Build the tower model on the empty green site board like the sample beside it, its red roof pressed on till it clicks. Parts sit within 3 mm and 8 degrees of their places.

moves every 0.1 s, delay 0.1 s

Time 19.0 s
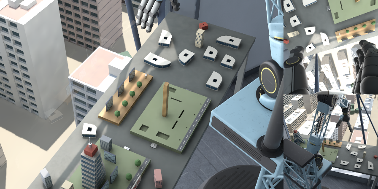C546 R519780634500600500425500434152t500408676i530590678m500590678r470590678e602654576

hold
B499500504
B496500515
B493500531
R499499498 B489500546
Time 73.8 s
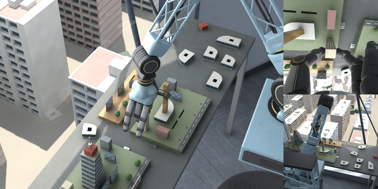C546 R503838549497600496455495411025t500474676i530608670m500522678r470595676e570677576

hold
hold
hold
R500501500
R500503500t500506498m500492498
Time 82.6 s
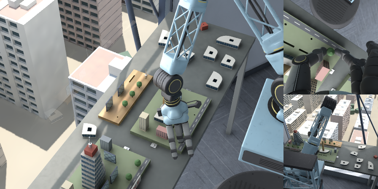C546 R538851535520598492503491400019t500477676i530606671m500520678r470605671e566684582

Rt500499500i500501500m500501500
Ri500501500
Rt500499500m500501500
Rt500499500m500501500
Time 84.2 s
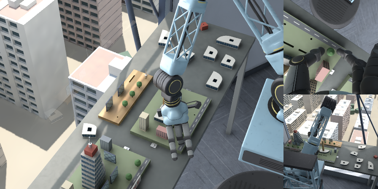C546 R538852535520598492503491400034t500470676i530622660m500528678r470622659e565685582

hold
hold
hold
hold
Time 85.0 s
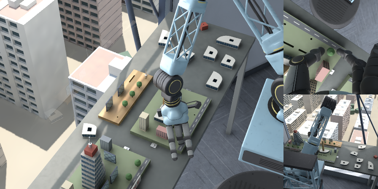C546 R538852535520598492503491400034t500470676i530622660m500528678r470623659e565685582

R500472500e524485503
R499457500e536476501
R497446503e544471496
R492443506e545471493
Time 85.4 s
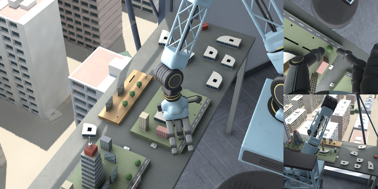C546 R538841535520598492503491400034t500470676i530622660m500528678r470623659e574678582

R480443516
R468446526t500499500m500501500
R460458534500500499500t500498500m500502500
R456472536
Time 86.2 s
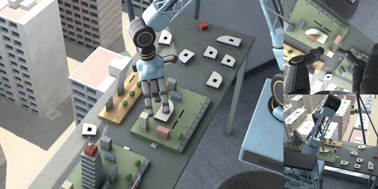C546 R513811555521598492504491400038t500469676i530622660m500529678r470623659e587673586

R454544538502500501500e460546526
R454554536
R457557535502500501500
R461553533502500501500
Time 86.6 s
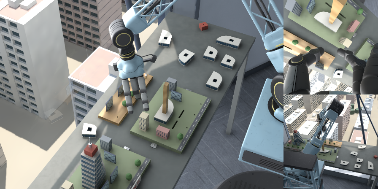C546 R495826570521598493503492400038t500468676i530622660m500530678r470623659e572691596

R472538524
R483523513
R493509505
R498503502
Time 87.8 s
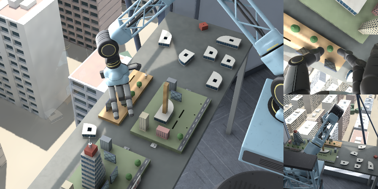C546 R482844580520598495503494400038t500468676i530622660m500530678r470623659e559707600

R500518500
R500516500t500502500i500503497m500497500r500502498e496511504
R500510499t500505500m500494500e497508504
R500506499t500509500m500491500
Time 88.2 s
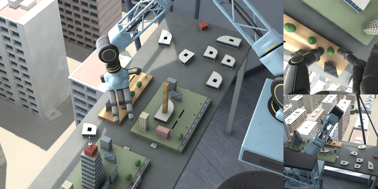C546 R482851580520598495503494400037t500469676i530622660m500529678r470623659e557711601

Rt500511500m500489500
Rt500511500m500494500
Rt500502500m500498500
Rt500501499i500503497m500494497r500502498
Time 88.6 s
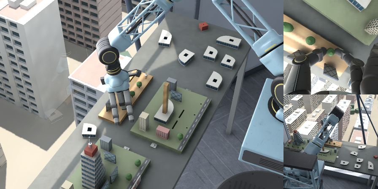C546 R482852580520598495503494400020t500478676i530621660m500521679r470622659e556712602

R500499500t500501498i500499501m500491496r500498502
R500495500t500504498i500497502m500490497r500496503
R500488500t500506498i500496503m500492498r500495504
R501474500i500496503r500496503
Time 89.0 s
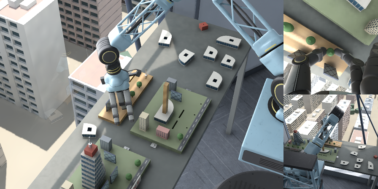C546 R482852580520598495503494400019t500476676i530619662m500519678r470619662e557712601

R504460498500499500500i500494505m500493498
R515449493500498500500
R528445487500497500500e534457491
R539443482500496499500t500505499i500501499r500502498
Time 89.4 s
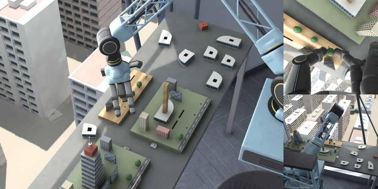C546 R485837579520598496505495400019t500477676i530613667m500519678r470612668e563702599

R547443479499495499500
R550444476499494499500
R551445475499494499500i500499501
R550449476499494499500i500497502e552456471
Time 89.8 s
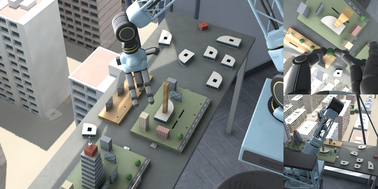C546 R502815571520598497512495401019t500477676i530613666m500519678r470608670e581681592

R550458476499494499500e550462470
R551482476499494498500i500500499e539472474
R551507476499495498500i500499500e525482481
R550533476499494498500i500497502e511493493
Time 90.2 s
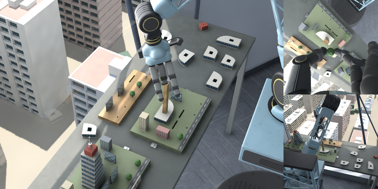C546 R523799561520598499520495402019t500477676i530610668m500519678r470608670e602664579

R549547477499494499500i500495503e498501502
R541554480499495499500e484510510
R530555485499497500500e473516515
R516555492e463524520
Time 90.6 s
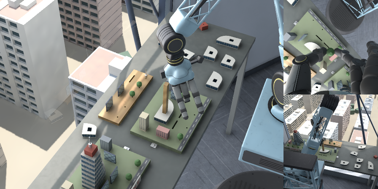C546 R542816552521598501528495404019t500477676i530606670m500519678r470608670e602664578

R507555496500499500500e457529521
R501552499
R501547500
R501532500
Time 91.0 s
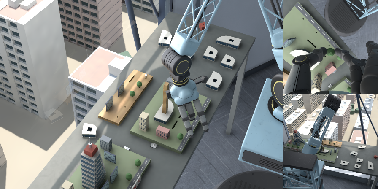C546 R546838550522598500529494405019t500477676i530606671m500519678r470608670e585675586

R500518500
R500507500
R500502500
hold
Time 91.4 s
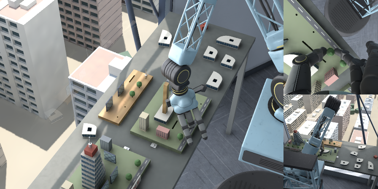C546 R547848550521598500529494405019t500477676i530606671m500519678r470608670e577681588

hold
R500501500
R500502501501500500500
R501504500
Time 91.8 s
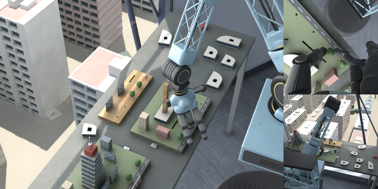C546 R546848550521598501529494405019t500477676i530606671m500519678r470608670e577681588

R501505500
R500505500
R500503500
R500502500
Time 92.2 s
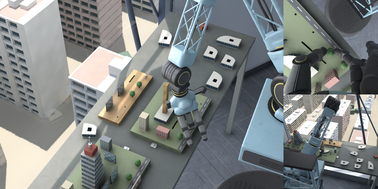C546 R547850550521598501529495404019t500477676i530606671m500519678r470608670e575682588

hold
hold
hold
R500501500
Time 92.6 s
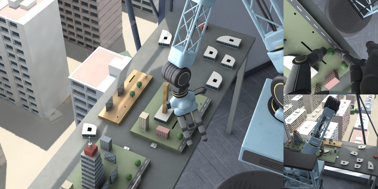C546 R547850550521598501529495405019t500477676i530606671m500519678r470608670e574682588

R500503500
R500504500
R500504500t500504499m500495499r500505497
Rt500501500m500498500r500502499
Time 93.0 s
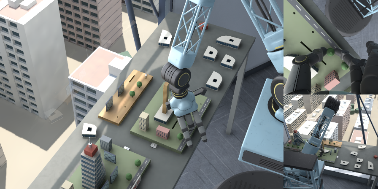C546 R547851550521598501529495405019t500477676i530606671m500519678r470608670e573683588

Rt500499500m500500499r500499500
Rm500500499r500498501
Rt500499500m500501500r500498501
Rt500499500m500501500r500497502
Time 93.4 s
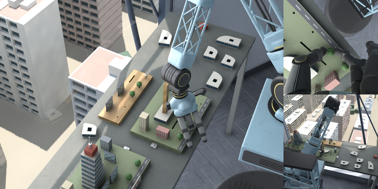C546 R547852550521598501529495405022t500476676i530606671m500521678r470608670e573683588

Rt500497500m500503500
Rt500493500i500506496m500507500r500504498
Rt500494500i500512492r500513491
Rt500497500i500514491r500513491
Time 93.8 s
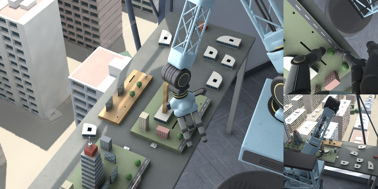C546 R547852550521598501529495405030t500472677i530608669m500525679r470608670e573683588

Rt500499499i500512491r500509493
Ri500508494r500506495
hold
Ri500503498r500505496
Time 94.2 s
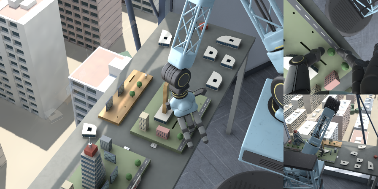C546 R547852550521598501529495405035t500470676i530623659m500528679r470619662e573683588

Rr500504496
hold
Ri500501499r500504496
Rr500503497
R500495499
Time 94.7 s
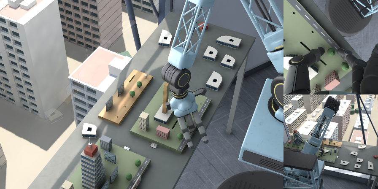C546 R547852550521598501529495405035t500470676i530623659m500528679r470621661e573683588

R500488499
R500472500r500503497
R500458501e538472491
R500447500r500503497e547467487
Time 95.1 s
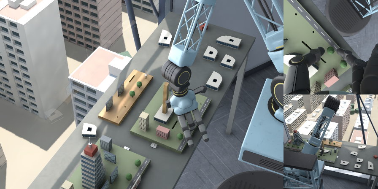C546 R546847550521598501529495404035t500470676i530623659m500528679r470620661e577679587

R499444501500501500500r500503497e549467483
R494443505500502500500r500503497
R487443510499504501500r500507494
R474442520499508502500
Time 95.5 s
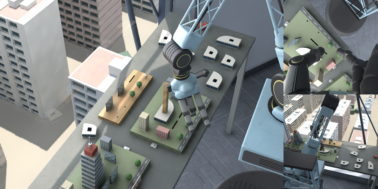C546 R546824551520598502528496404035t500470676i530623659m500528679r470617663e597666579

R463442528499512503500t500499500m500501499r500508493
R456444534499515503500t500495500m500505499r500503497
R454449536499515503500t500492500m500508500e509499502
R454467536500515504500t500489500m500511500e496507513
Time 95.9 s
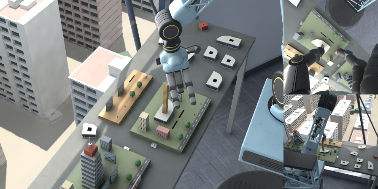C546 R533801560516599498514496401037t500469676i530623659m500529678r470625657e610659573

R454490536500515504500t500489500m500510500
R454519535501515504500m500507500
R453540535501515504500
R454554535502515504500
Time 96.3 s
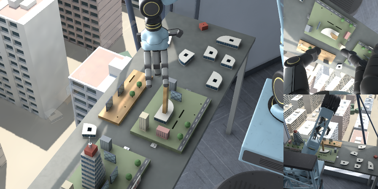C546 R514795574511599494493495400060t500457676i530623659m500541678r470625657e604664581

R454558535502515505500
R454559535502515505500
R455558534503515505500e459544525
R456556533503515505500e461543520
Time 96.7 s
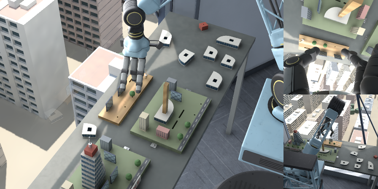C546 R495817588505600494473495404063t500456676i530623659m500542678r470625657e586681594

R461551530503513505500
R472537522502509504500
R483523513502505503500
R493509506
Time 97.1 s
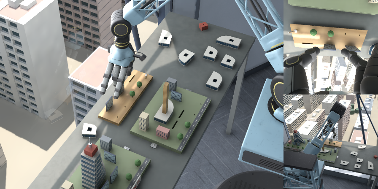C546 R480837600499600495456496410063t500455676i530623659m500542678r470625657e572697601

R497502502501501501500
hold
hold
R500501498
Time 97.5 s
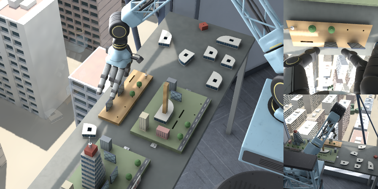C546 R478839601498600497454496411063t500455676i530623659m500542678r470625657e570699602

hold
R499504498
R500507499
R500513500
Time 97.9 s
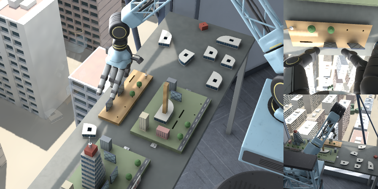C546 R478840601498600497454496411063t500455676i530623659m500542678r470625657e569699601

R500516500
R500517500
R500515500t500502500m500498500
R500511500t500505500m500495500
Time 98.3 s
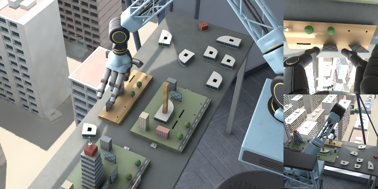C546 R478846601498600497454496411063t500455676i530623659m500542678r470625657e567702602

R500506500t500508500m500491500
R500502500t500511500m500489500
Rt500501500m500499500
Rt500504499i500500499m500494499r500497502
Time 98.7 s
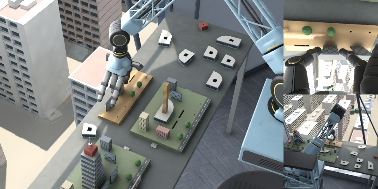C546 R478849601498600497454496411049t500462676i530623659m500534678r470625657e566704603

Rt500506498i500496503m500490497r500493506
R500499500t500508498i500493506m500488497r500493506
R501494500i500493505r500492506
R502487503t500508499i500495504m500489498r500492506
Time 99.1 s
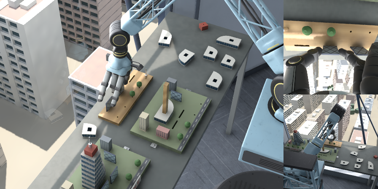C546 R478849601498600497454496411046t500464675i530616665m500532678r470619661e566703603

R507477512i500495503r500492506
R513471523i500494504r500492505
R520477536r500492505e529489512
R525488544i500494504m500488497r500492505e530497518
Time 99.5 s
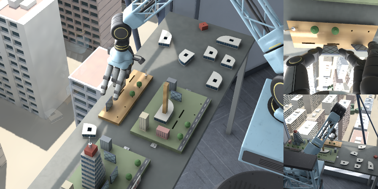C546 R480841605498600497454496411045t500464676i530609669m500533678r470610668e571699603

R528498550r500492505e529503520
R528500550r500492504e527505519
R528500549e526505518
R528500550i500501499r500496502e525506517
